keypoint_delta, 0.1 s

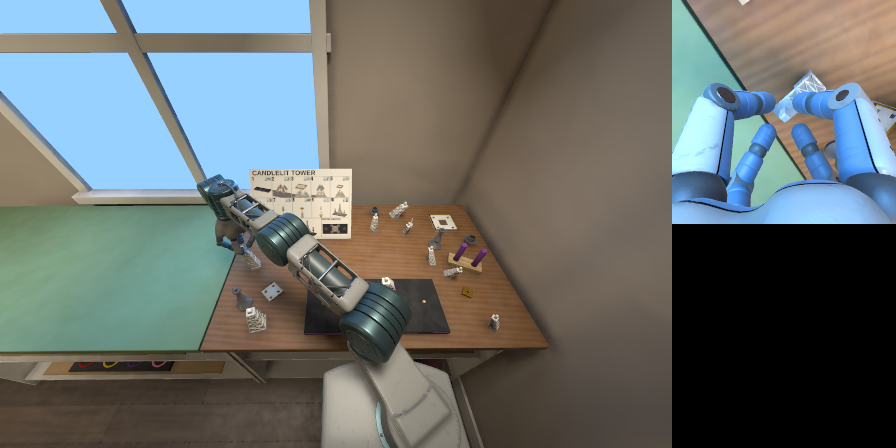R -352 645 529, -3 100 3, 31 4 -95, 32, tips 0 -25 157, 25 0 157, 0 25 158, -26 0 157. Base. Head 0 45. Camera 754, 0 71 71, 100 0 0

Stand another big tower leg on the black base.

R500505500500500500500500500i500500500m500500500r500500500 B500500500
